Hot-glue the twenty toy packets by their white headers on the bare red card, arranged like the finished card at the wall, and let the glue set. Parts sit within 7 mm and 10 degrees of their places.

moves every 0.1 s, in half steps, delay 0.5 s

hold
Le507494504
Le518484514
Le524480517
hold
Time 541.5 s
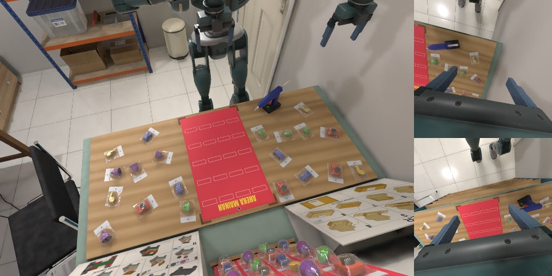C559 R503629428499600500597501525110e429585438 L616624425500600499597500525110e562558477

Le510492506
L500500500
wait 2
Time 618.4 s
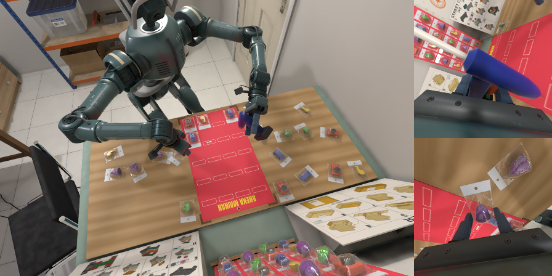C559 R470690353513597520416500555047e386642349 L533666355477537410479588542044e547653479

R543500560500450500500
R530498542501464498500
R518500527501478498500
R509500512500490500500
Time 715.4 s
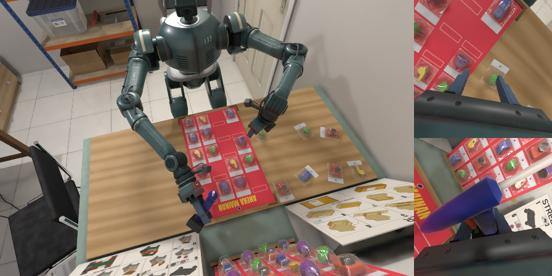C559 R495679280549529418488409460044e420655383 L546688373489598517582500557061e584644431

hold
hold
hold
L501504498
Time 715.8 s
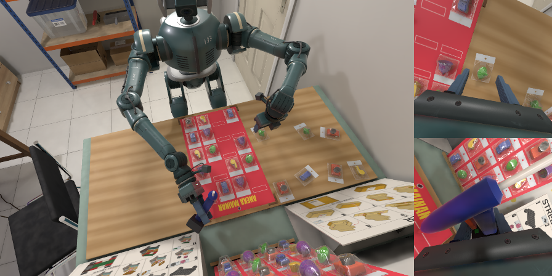C559 R495679280549529418488409460044e420655383 L552688376493598519594500534061e586644433

L501510498
L502524500
L500538502
L500546502
L500544500500500500497e502512501
L500530502
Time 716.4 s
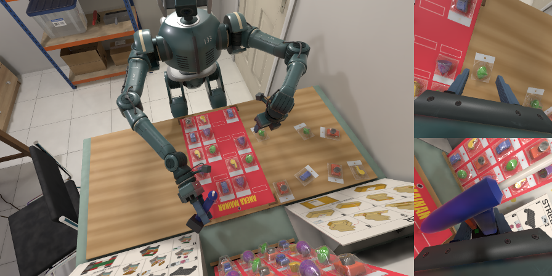C559 R495679280549529418488409460044e420655383 L553689375493598519594500534061e586644433

L500514500
L500506500
hold
hold
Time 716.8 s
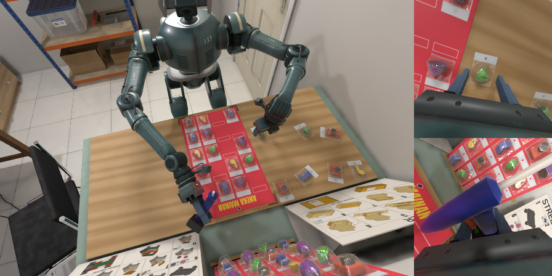C559 R495679280549529418488409460044e420655383 L553697375493598519594500534061e587647433

L500500500500500500497
hold
L500500500500500500497
hold
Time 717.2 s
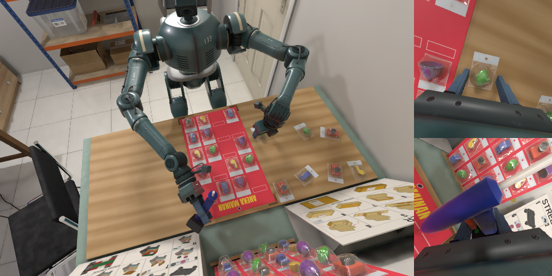C559 R495679280549529418488409460044e420655383 L553700375493598519594500534059e587648433

L500498500500500500497
hold
L500500500500500500497
hold
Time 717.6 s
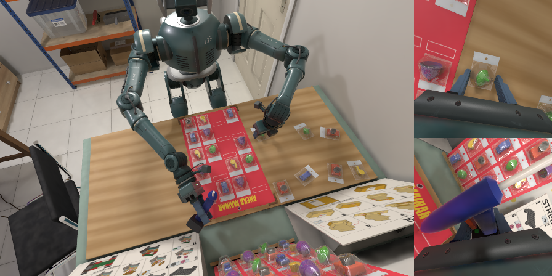C559 R495679280549529418488409460044e420655383 L553700375493598519594500534052e587648433

L500500502500500500497
hold
L500500500
L500500500500500500497
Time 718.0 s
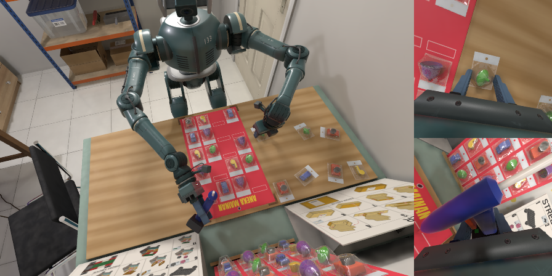C559 R495679280549529418488409460044e420655383 L553700375493598519594500534047e587648433

hold
R500500500500500500490
R502500500
R504500501500500500490
R502498501500500500490
R498498500500500500490
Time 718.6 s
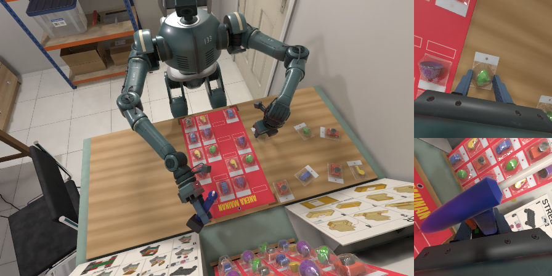C559 R495679280549529418488409460044e420655383 L553700375493598520594500534045e587648433

R489498496500500500490
R480498494500500500490
R476498495e485488499
R481498496
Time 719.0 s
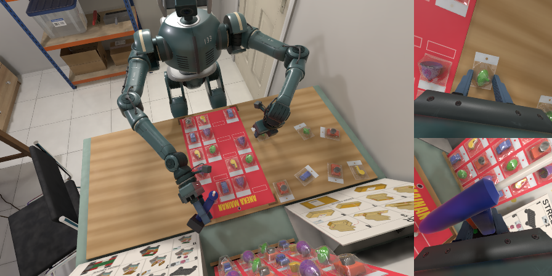C559 R496679280549529418488409460038e420656383 L553700375493598520594500534044e587648433

R491498498
hold
R500500500
hold
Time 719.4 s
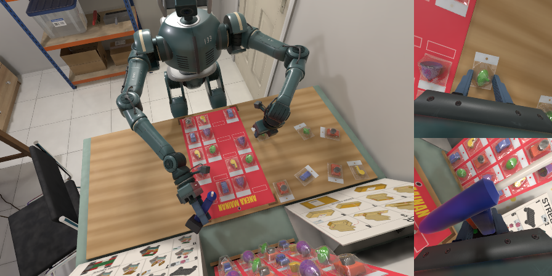C559 R494679280549529418488409460037e419655383 L553700375493598520594500534044e587648433

R500498502500500500508
R500490502 L500492500
R498478500500500500508 L500478500
R498458500 L498456500
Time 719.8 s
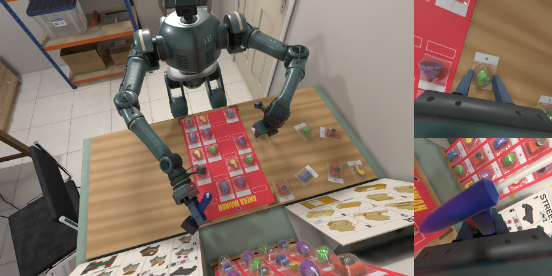C559 R491679279549529418488409460037e418654383 L553700375493598520594500534044e587648433

R500446502500500500508 L498442500
R500454502 L500452500
R500474502502500500508 L500472500
R500488500 L500488500
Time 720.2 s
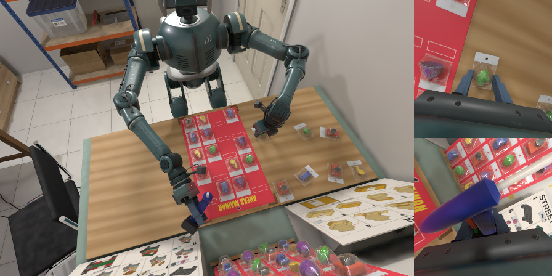C559 R491678279549529418488409461042e417653383 L553699375493598520594500534044e587648433

hold
hold
hold
B500501497
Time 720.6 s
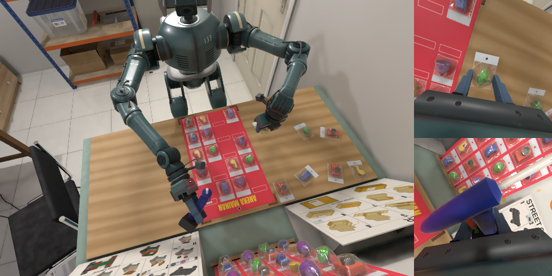C559 R491669279549529418488409461044e417647383 L553689376493598519594500534044e586644433

B499503490
B497506479
L500500500 B496509467
B495513456
B495516447
